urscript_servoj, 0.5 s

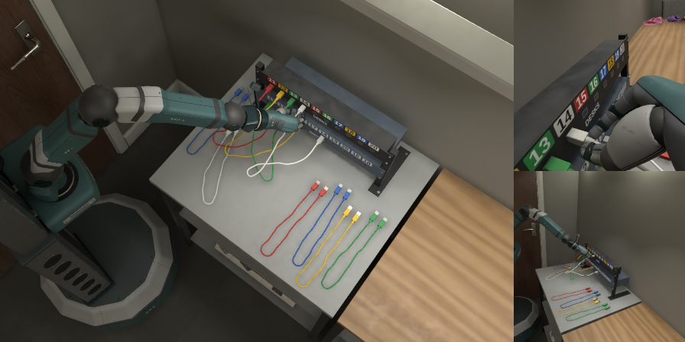R joints 30 36 89 -3 62, 714 -341 1009, 73 19 -66, 25 -97 -1, 1, tips 15 35 124, 16 58 125, 7 44 73. Torso joints 573. Base. Camera 107 -866 2480, 25 29 -92, 74 -67 -1
servoj([0.5303, 0.6232, 1.5606, -0.0527, 1.0884])
rq_move(252)
set_thumb([0.015, 0.035, 0.124])
set_index([0.016, 0.058, 0.125])
set_middle([0.007, 0.044, 0.073])
set_torso([0.573])
set_base([0.000, 0.000, 0.0000])

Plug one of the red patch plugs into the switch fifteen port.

servoj([0.5561, 0.5558, 1.6220, -0.0477, 1.0864])
rq_move(229)
set_thumb([0.015, 0.029, 0.124])
set_index([0.015, 0.064, 0.125])
set_base([0.000, 0.000, -0.0018])
